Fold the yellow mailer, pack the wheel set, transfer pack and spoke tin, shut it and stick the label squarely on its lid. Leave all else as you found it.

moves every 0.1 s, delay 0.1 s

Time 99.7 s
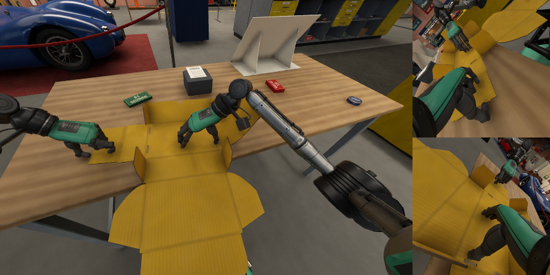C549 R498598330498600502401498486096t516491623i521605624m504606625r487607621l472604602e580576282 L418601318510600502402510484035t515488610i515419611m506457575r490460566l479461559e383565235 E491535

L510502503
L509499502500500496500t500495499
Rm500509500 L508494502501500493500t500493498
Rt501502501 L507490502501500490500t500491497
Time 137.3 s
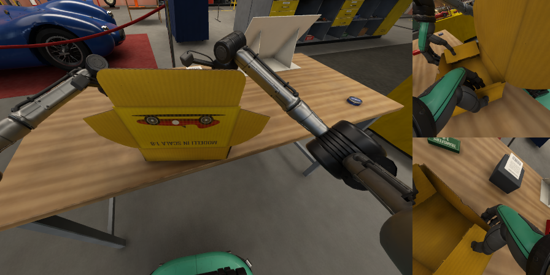C549 R507584353502594465477534591055t515511624i521580626m504583625r488576622l473578609e572559296 L458587326507589455400505495024t518469623i522433625m504429625r487426622l473430609e405553271 E491535

L494515500491501503500t499487496i499508498m500506499
L493515500491501504500
L492515499493500504500
R499501501 L491515498
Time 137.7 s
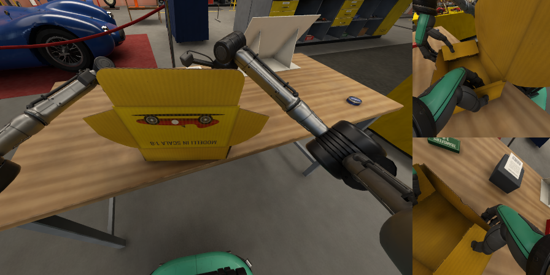C549 R507584353502594465477534591055t516512624i521580626m504583625r487576622l473578609e572559296 L457588326504584446400503497021t518467623i521433625m505429625r488427621l474430609e410553275 E491535

L491517498
L492520498
L494523498
L494525498
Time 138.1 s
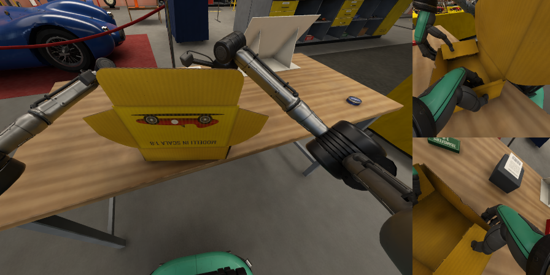C549 R507584353502594465477534591054t516512624i521580626m504583625r487576622l473578609e572559296 L456589327504583445400503497020t519466622i521433625m505429625r488427622l474429609e411553276 E491535

L494525498497499504500
L498501502499500500500
R498502503
Lt499487496i499510498m500507499r500503499l499502500
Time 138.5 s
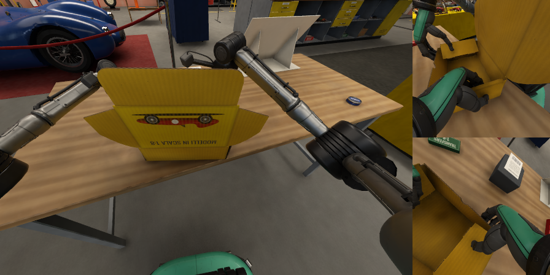C549 R507584353502594465477534591055t516512624i521581626m504583625r488576622l473578609e572559296 L457589327505584446400504498022t518467623i521433625m505429625r488427622l474429609e411553276 E491535

Rt499497500i500507500m500503500r500511500l500506501
Rl500511500
Rt499500500i500502500m500499500r500504500l500508500
Rt499497500i500502500m500502500r500503500l500504499
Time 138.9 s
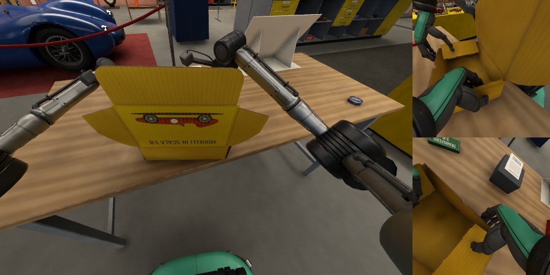C549 R507584353502594465477534591061t516509624i521585626m504585625r487585622l472586610e572559296 L457589327505583445400504498021t518468623i521434625m504430625r487428621l473430609e412553275 E491535

Rr500502500 Lt500485495i500509497m500506498
Rt498497500 L500504498499499502500t502473489i500516495m500509497r500503500
L502505495497497503500t503466484i499520493m500512496r500504499l500502500
Rt498498500 L501504495497497502500t503466483m500511496r500504499
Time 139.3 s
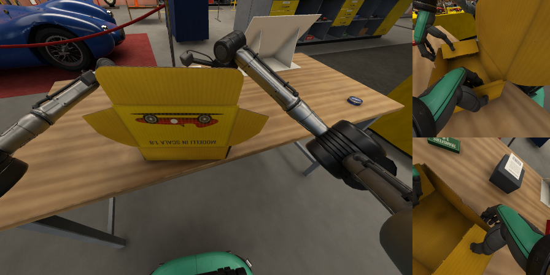C549 R507584353502594465477534591065t516507624i521586626m504587625r487587622l473587610e572559296 L457589326504583445400503497020t518467623i521435625m504431625r487428621l473430609e412553275 E491535

L498504497498497499500t503466483i499519493m500511496r500504499l500502500
L496504498498497498500l500502500
L495504498498497498500
Rt499501500 L495504499498497498500
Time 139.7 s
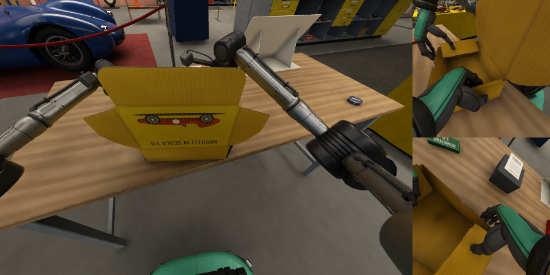C549 R507584353502594465477534591067t515505624i521587626m504587625r487587622l473586610e572559296 L457589325506583444400503495017t517466622i520435625m504432625r487430621l473431609e410554274 E491535

hold
hold
hold
L502504497498496502500t502478491i500514496m501507498r500502500
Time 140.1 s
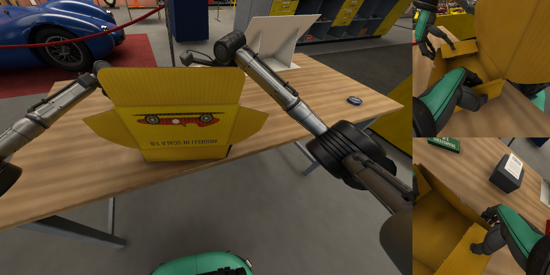C549 R507584353502594465477534591066t516506624i521587626m504587625r487587622l473586610e572559296 L456590325507583444400505494017t518465622i520435625m504432625r487430621l473431609e409554274 E491535

Rt498501501 L506506495498496504500t500495498i500503499m500502499r500501500l500501500
L506508496497498504500t500501500i500499500m500499500r500499500l500499500
Rt499502500 L504510498497500504500i500498500m500498500r500498500l500498500
Rt500502500 L503512499498501503500t500499499i500498500m500498500r500498500l500497500
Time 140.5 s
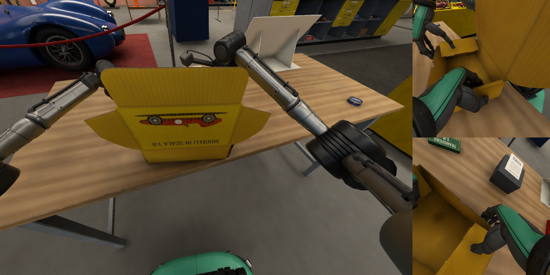C549 R507584353502594465477534591066t514506625i521587626m504587625r487587622l473586610e572559296 L458590324504583444400500492021t518469623i520434625m504431625r487429621l473431609e409555273 E491535

L502514499497501502500t500498499
Rt500502500 L502513498496501502500
L501512498t496502501i501499500r500502500l499502500
Lt497494500i500503500m500502500r500507500l499504500
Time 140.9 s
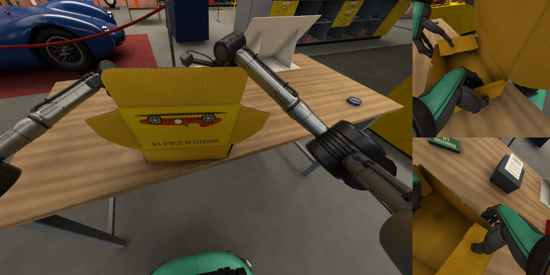C549 R507584353502594465477534591065t514507625i521587626m504587625r487587622l473586610e572559296 L458591325501584446400497493025t519471623i520433625m504430625r487428621l473429609e409555274 E491535

Rt500501500 Lt499485496i500508498m500504499l500504500
Rt500501499 Lt501479493i500510497m500505498r501503500
Lt500484495i500505498m500503499r501503499
Lt499489497i500503500m500501500l500502500
